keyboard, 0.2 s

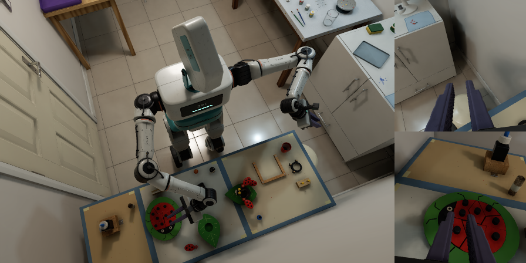R -163 1259 56, -72 61 -33, -42 0 91, 21. L 558 1110 497, 74 67 -1, -2 0 -100, 21. Base. Camera 1339, -3 92 38, 100 3 0

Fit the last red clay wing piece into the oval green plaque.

R> a2 r24 w10 z40
